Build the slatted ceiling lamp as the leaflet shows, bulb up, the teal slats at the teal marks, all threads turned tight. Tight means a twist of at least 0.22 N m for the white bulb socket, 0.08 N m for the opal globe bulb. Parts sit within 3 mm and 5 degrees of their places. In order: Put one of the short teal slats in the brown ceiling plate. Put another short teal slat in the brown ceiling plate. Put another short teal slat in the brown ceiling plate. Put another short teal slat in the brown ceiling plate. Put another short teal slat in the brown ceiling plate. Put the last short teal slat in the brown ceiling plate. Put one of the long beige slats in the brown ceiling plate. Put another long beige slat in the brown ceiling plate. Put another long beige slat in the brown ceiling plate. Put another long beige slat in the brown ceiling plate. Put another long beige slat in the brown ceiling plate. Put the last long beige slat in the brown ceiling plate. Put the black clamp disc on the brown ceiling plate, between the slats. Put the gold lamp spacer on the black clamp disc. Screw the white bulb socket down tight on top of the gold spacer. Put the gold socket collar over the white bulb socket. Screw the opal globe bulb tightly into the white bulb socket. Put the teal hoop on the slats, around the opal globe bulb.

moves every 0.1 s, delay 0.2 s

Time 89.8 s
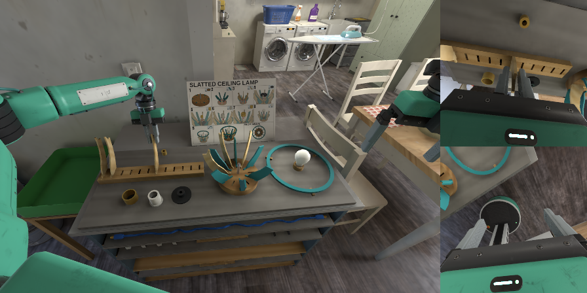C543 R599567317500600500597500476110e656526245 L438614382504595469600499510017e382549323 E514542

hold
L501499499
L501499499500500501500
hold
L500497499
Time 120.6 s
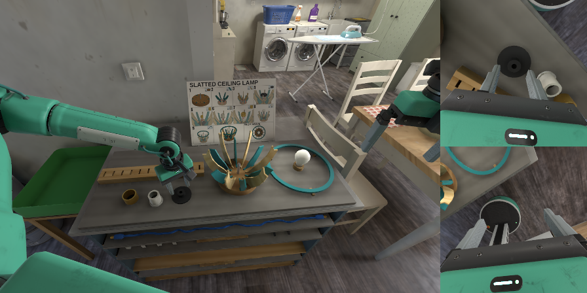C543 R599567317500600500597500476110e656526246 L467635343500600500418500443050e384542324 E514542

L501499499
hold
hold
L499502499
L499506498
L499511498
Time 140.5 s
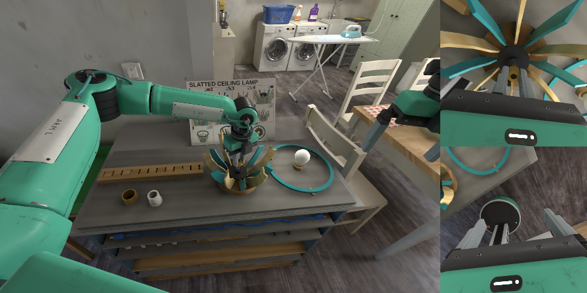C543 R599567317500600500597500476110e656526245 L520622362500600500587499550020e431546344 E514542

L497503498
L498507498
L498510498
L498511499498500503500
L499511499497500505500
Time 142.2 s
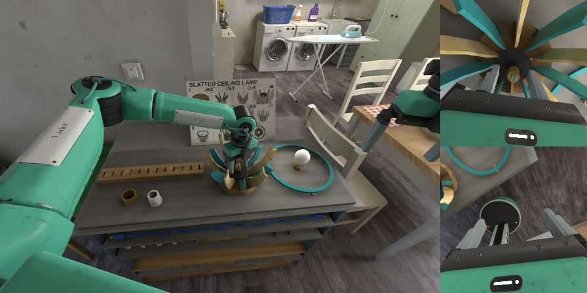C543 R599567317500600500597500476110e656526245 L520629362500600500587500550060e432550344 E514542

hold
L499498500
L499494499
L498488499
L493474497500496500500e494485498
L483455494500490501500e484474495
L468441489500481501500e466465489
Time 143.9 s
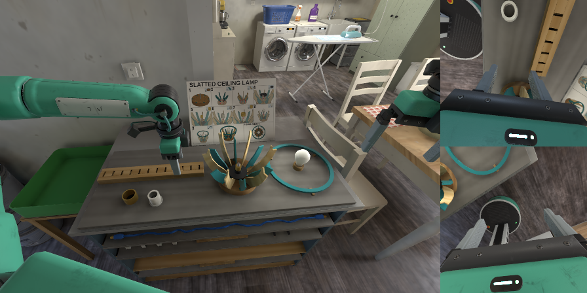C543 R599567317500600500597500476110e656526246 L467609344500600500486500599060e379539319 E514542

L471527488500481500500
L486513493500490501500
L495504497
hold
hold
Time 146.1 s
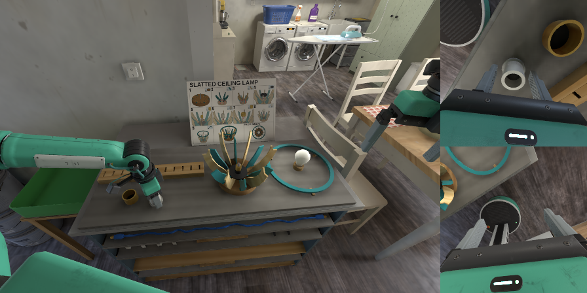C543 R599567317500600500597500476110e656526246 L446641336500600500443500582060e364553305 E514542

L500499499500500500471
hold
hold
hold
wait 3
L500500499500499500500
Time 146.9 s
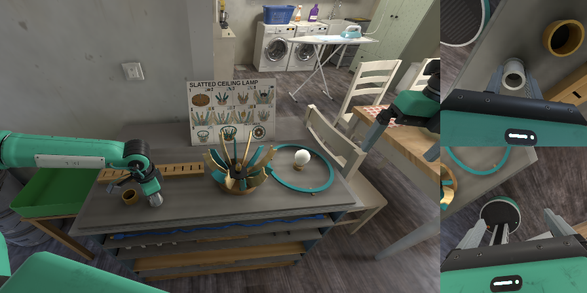C543 R599567317500600500597500476110e656526246 L446641336500600500443500582038e365553305 E514542

L500500498501499500493
hold
L500499498
L500497498
L501493499500499500500
L506487501500495500500
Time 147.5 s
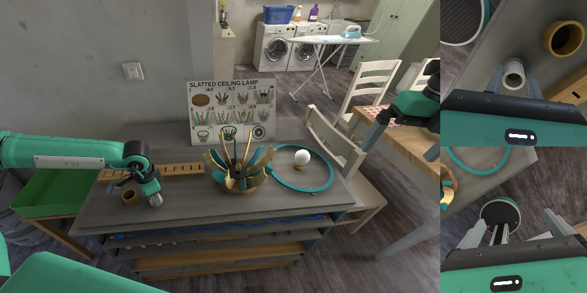C543 R599567317500600500597500476110e656526246 L446641336500600500443500582038e364554305 E514542

L514480504500489500500e510491512
L529463510500478500500e520482523
L543446515500466500500e531475532
L556435519500456501500e544468540
L562431521499450501500e551463540
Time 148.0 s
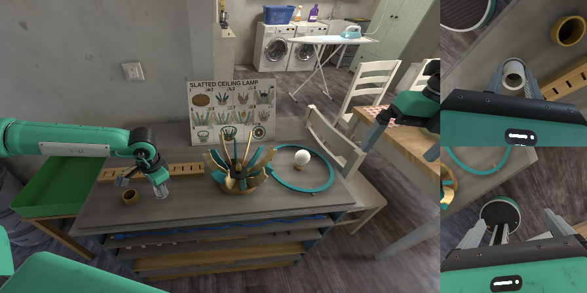C543 R599567317500600500597500476110e657526246 L455629339501600500424500566038e368550310 E514542

L565431521500448500500e557460536
L564436521500448500500e560461530
L564454521500448500500e563469527
L564478521500447500500e565478524
L563513521500448500500
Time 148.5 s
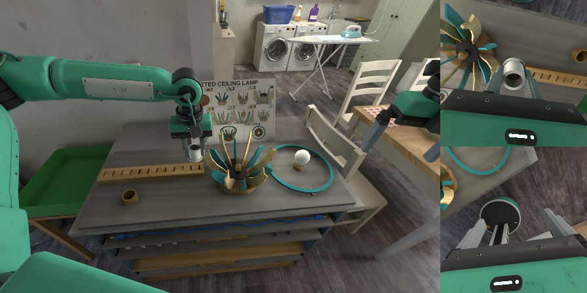C543 R599567317500600500597500476110e656526246 L487594350500600500402500480038e394530328 E514542

L559541521501451500500
L547555517501460500500
L535552512501470500500
L518537506501482499500
L505521502501492499500
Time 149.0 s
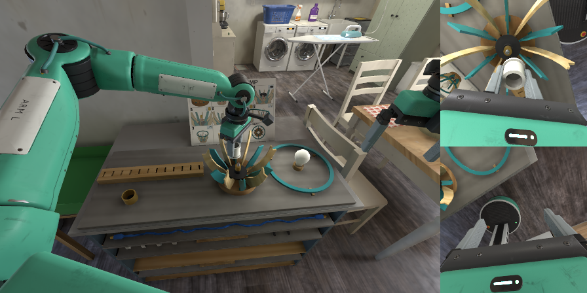C543 R599567317500600500597500476110e656526245 L517608361499600499449499414038e427528340 E514542

L498509500
hold
hold
hold
L499500499
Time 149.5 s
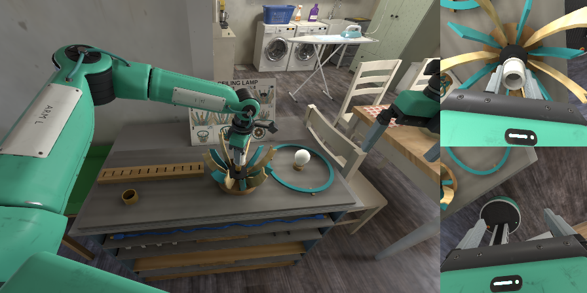C543 R599567317500600500597500476110e656526245 L521616362500600500460500409038e434534342 E514542

hold
L498500499
hold
L498500499
hold
hold
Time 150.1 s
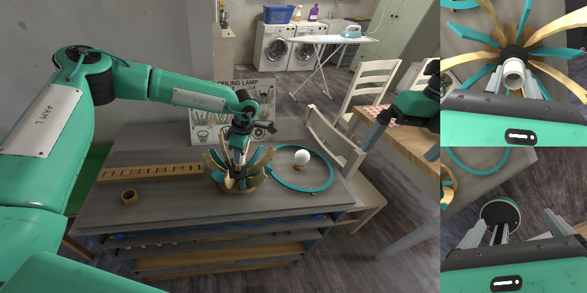C543 R599567317500600500597500476110e656526245 L521616362500600500459500409038e434534342 E514542

L498501499
L498503500
L498506500
L498506499
L498506499
L499504499
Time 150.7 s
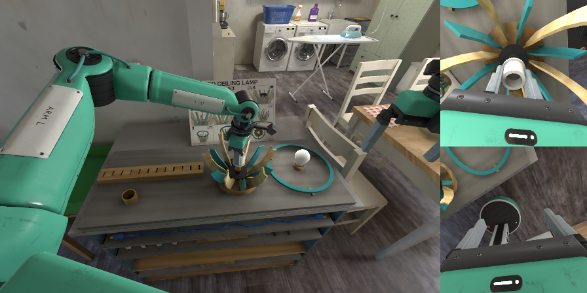C543 R599567317500600500597500476110e656526245 L520618362500600500459500409038e434535343 E514542

L499502499
hold
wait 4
L499498500
hold
hold
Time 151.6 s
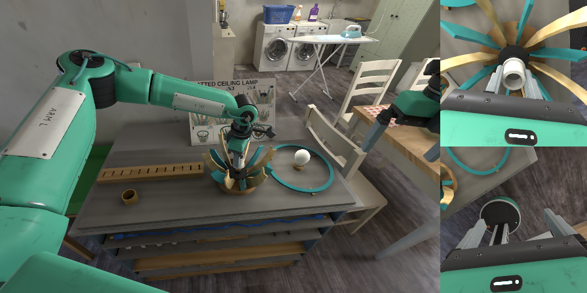C543 R599567317500600500597500476110e656526245 L520620362500600500459500409038e434536343 E514542

hold
L499501499
L499502499500503500500
L499502499500518500500
L499500499500535500500e500505501
L499500499499548500500
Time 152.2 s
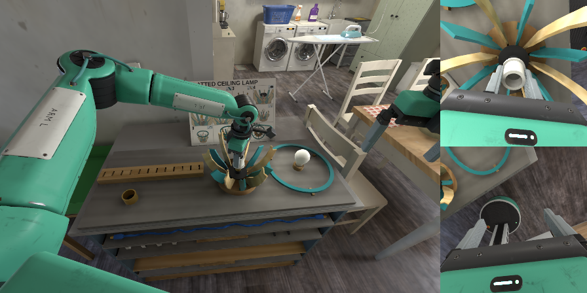C543 R599567317500600500597500476110e656526245 L520621362500600500458500409038e434536343 E514542

L499500499499555500500
L498500499499558500500e499507501
L498500499500559500500
L498500499500559500500
L498500499500559500500
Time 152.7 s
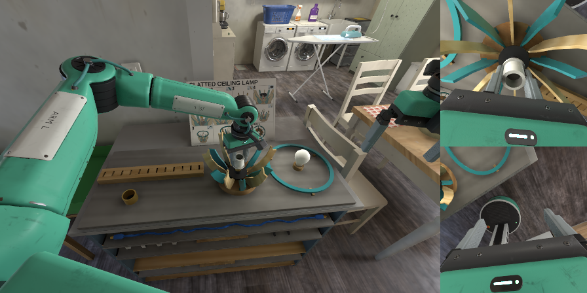C543 R599567317500600500597500476110e656526245 L520621362500600500404500472037e433539343 E514542

L498500499500559499500
L498500499500559499500e500506501
L498500499500559500500
L497500499500559499500
L497500499499559499500
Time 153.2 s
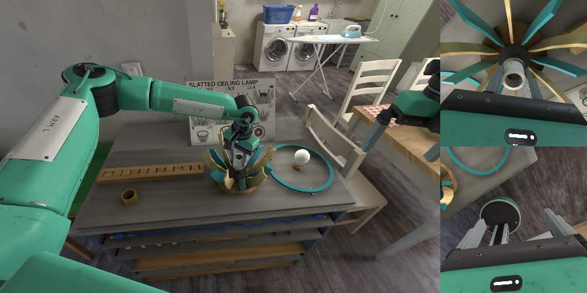C543 R599567317500600500597500476110e656526245 L520621362500600500430499571037e432543344 E514542

L497500500499559500500
L498500500500559499500e502505501
L499500501500559499500
L499500501500559499500
L499500501500558499500
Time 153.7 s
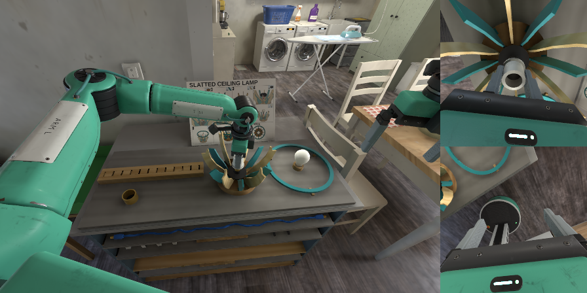C543 R599567317500600500597500476110e656526246 L520621362500600500530500595037e431546344 E514542

L499500501500558499500e500504500
L499500501500559499500
L499500501500559499500
L500500502500558499500
L500500502500553499500e503504501
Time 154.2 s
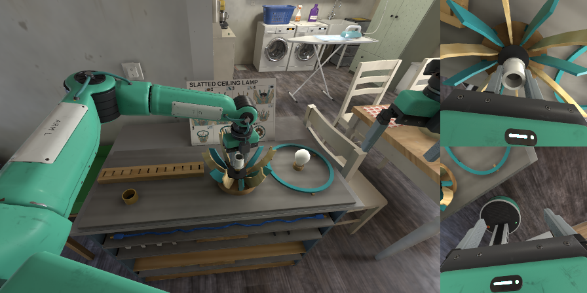C543 R599566317500600500597500476110e656526246 L520621362500600500598500519037e431547344 E514542

L500500501500544499500
L499500501500527500500
hold
hold
hold
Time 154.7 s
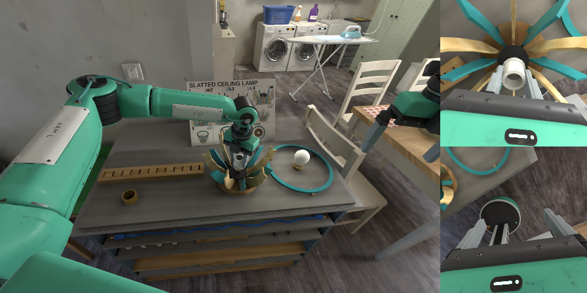C543 R599567317500600500597500476110e656526246 L520621362500600500580500440037e431549345 E514542

L498500501500499499512
hold
hold
L499499499500500500500
L499498498500491500500
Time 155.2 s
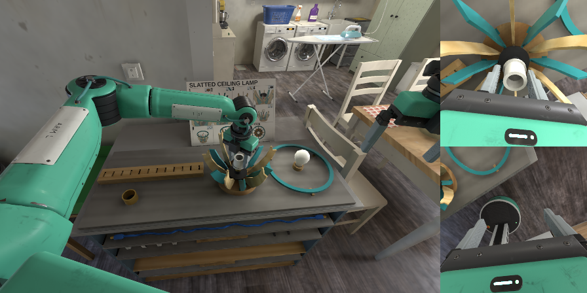C543 R599567317500600500597500476110e656526245 L520622362500600500579500439049e430550344 E514542

L500498498500473500500
L499499499500457500500e503496500
L499500500500448500500
L499499499500443500500
L499499499500441500500
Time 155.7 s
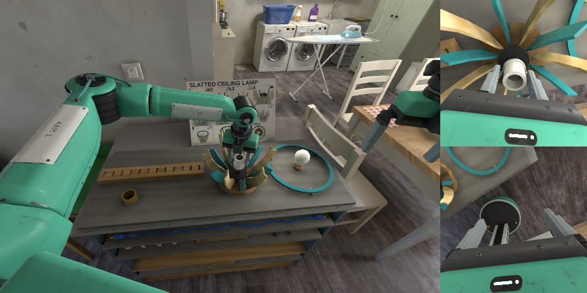C543 R599567317500600500597500476110e656526245 L520621362500600500598500479049e431548344 E514542

L499499499500441500500
L499499499500441500500e503496500
L499499499500441500500
L499499499500441500500
L499499499499441500500
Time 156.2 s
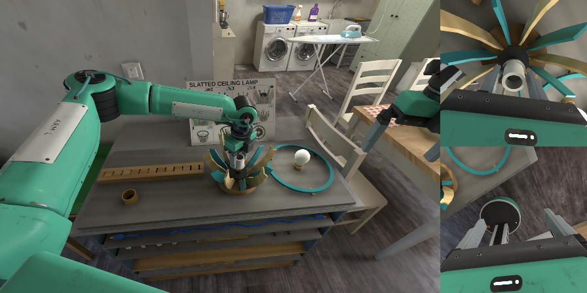C543 R599567317500600500597500476110e656526245 L520621362500600501565500576049e431546344 E514542

L499499499499442500500e504495500
L499499499500441501500
L499499499500441501500
L499499499500441500500
L499499500500441500500
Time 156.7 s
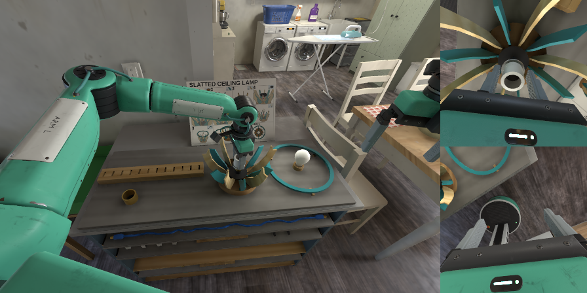C543 R599567317500600500597500476110e656526245 L520621362500600500464500593049e432544344 E514542

L499499499500441501500e505495500
L499500499500442501500
L499499499501442500500
L499499499500441500500e503493499
L498499499500441500500
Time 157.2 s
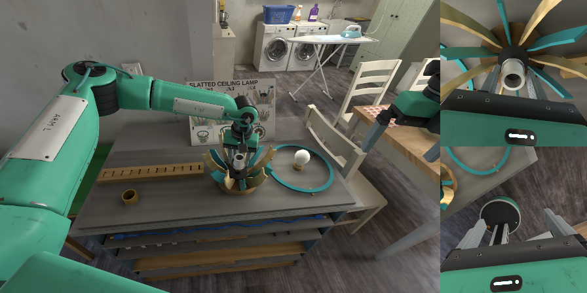C543 R599567317500600500597500476110e656526245 L520621362500600500401500513049e433542344 E514542

L499499499500441501500
L499499499500444501500
L499499500500450500500
L499499499500464500500
L498499499500483500500
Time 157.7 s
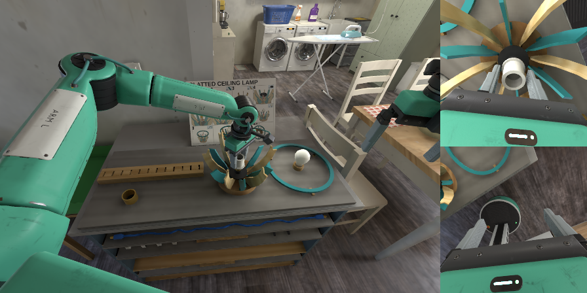C543 R599567317500600500597500476110e656526245 L520621362500600500439500420049e434538343 E514542

hold
hold
hold
L499500499500500500481
hold
hold
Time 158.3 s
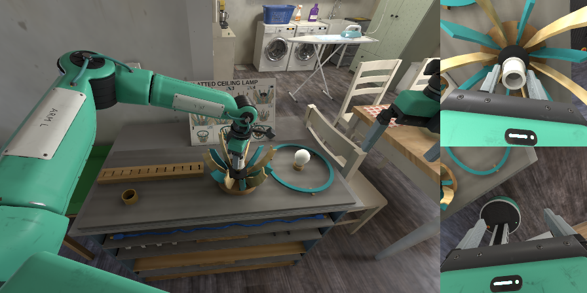C543 R599567317500600500597500476110e656526245 L520621362500600500459500409049e434537343 E514542

L499499499
L499499499500510500500
L499499499500527500500
L499499499500542499504
L499499499500552499500e500505501
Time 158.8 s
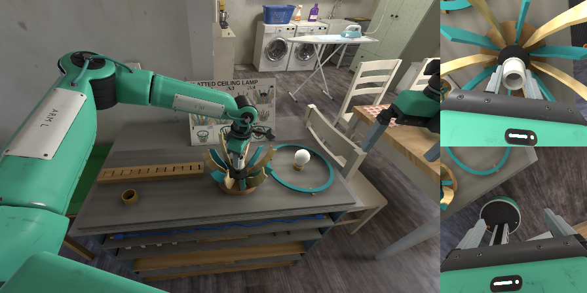C543 R599567317500600500597500476110e656526245 L520621362500600500450500413037e434537343 E514542

L499499499500557499500
L499499498500559499500
L498499498500559499500
L498499499500559499500
L498499499500559499500
